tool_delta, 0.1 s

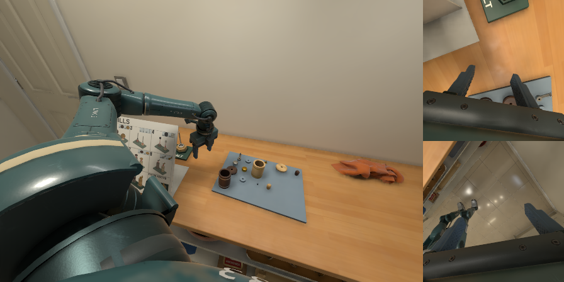R 636 188 -239, 0 100 0, 68 0 -73, 110. L -40 450 518, -11 99 13, 75 0 66, 67. Base. Head 47 37. Camera 1442, 0 60 80, 100 0 0

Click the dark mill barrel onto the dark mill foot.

R500500500 L447503485499499510500 B500500500 E500500
